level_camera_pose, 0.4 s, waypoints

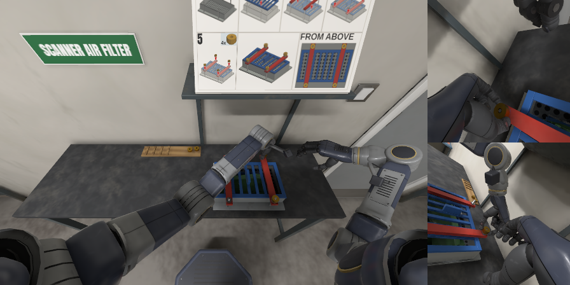R 375 504 341, -31 93 21, -76 -38 53, 65, tips 15 7 124, 21 86 126, 4 87 125, -12 87 122, -28 89 109. L 241 585 434, 0 100 0, -62 0 -79, 12, tips 17 -27 124, 15 -64 126, 7 -45 69, -10 -42 62, -22 -41 56. Base. Head 0 49. Camera 685, 0 75 66, 100 0 0
R594626335469593521424462553065t500500500i500500500m500500500r500500500l500500500 L560646358500600500438500421012t500500500i500500500m500500500r500500500l500500500 B500500500 E500500

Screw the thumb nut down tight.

R594626335469593521424462553064 L560646358500600500438500421000t494488497i505512496m500500499
